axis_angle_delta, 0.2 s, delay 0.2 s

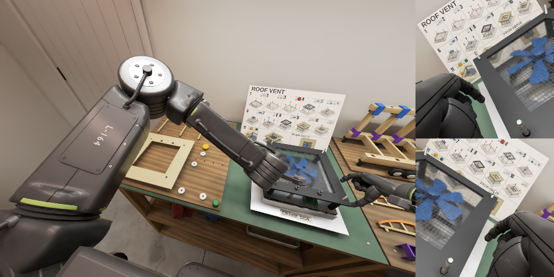R 447 -351 126, 7 23 -97, 100 0 8, 45, tips 12 0 104, 13 79 106, 5 37 62, -8 34 55, -18 34 49. L 446 -97 128, 8 -19 -98, -100 -1 -8, 45, tips 12 0 104, 13 -79 105, 6 -37 62, -8 -34 55, -18 -33 50. Base. Camera 133 19 542, 71 19 -68, 26 -97 0

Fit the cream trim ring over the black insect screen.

right position: -0.3 3.0 5.6; rotation: -0.57 0.06 0.82 7.8; gripper: 4.6; thumb: 0.0 -0.1 0.0; index: 0.0 0.0 0.0; middle: 0.0 0.0 0.0; ring: 0.0 0.0 0.0; little: 0.1 -0.1 0.1
left position: 0.6 5.4 2.2; rotation: 0.16 -0.05 -0.99 13.4; gripper: 4.6; thumb: 0.0 0.1 0.0; index: 0.0 0.0 0.0; middle: 0.0 0.0 0.0; ring: 0.0 0.0 0.0; little: 0.0 0.0 -0.1
base: 0.0 0.0 0.0
